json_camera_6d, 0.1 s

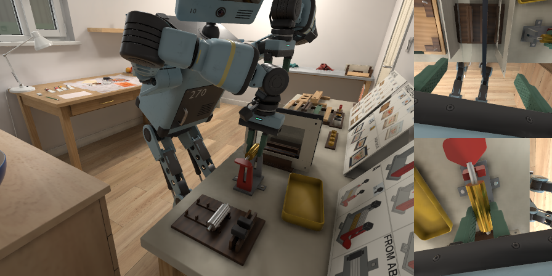R 140 36 669, -9 89 46, -85 -31 43, 23. L 231 -199 768, -3 91 42, -69 28 -66, 110. Base. Camera 421, 3 -91 -42
{"right": {"position": [0.140, 0.036, 0.669], "rotation": [-0.518, 0.347, -0.782, -0.850, -0.309, 0.426], "gripper": 0.023}, "left": {"position": [0.231, -0.199, 0.768], "rotation": [0.720, 0.307, -0.622, -0.693, 0.282, -0.663], "gripper": 0.110}, "base": [0.000, 0.000, 0.000]}

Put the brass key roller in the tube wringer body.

{"right": {"position": [0.139, 0.040, 0.671], "rotation": [-0.518, 0.342, -0.784, -0.851, -0.303, 0.429], "gripper": 0.000}, "left": {"position": [0.231, -0.199, 0.768], "rotation": [0.720, 0.307, -0.622, -0.693, 0.282, -0.663], "gripper": 0.110}, "base": [0.000, 0.000, 0.000]}
